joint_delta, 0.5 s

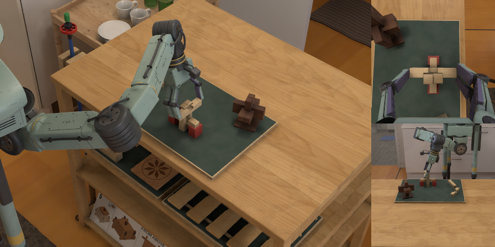R joints 68 112 -79 103 97 -104 -64, 697 -177 109, 6 -33 -94, -99 -17 0, 99. Torso joints 591. Base. Camera -163 -1250 1380, 44 56 -70, 79 -61 1

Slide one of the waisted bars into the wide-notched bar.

R502499486510497515506494 B500500500
